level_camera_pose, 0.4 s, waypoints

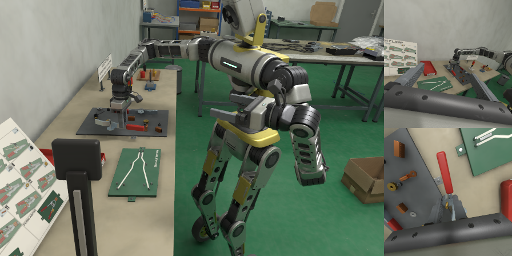R -267 574 1056, 0 100 0, -14 0 -99, 24. L 108 302 689, -84 7 53, 53 -2 85, 110. Base. Camera 648, 3 48 88, 100 -6 0
R433644514500600500486500401024 L527575422416507553553498585110 B500500500

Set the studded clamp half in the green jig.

R447643489500600500442500418000
